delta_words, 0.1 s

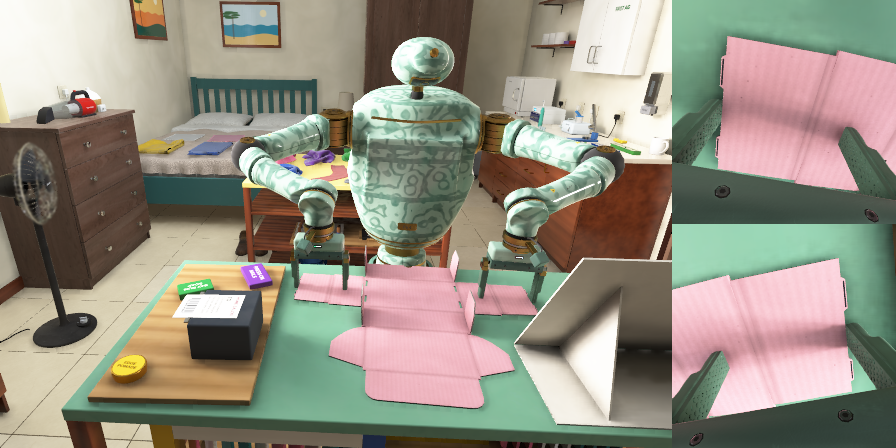R -29 508 884, 3 100 -1, -99 3 11, 105. L 400 508 840, -2 100 0, -99 -2 12, 105. Base. Camera 1325, 1 37 93, 100 -1 0

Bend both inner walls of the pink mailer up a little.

R right 5 up 9 tipright 1 close 1 L left 4 up 8 away 1 tipleft 1 close 1 B500500500
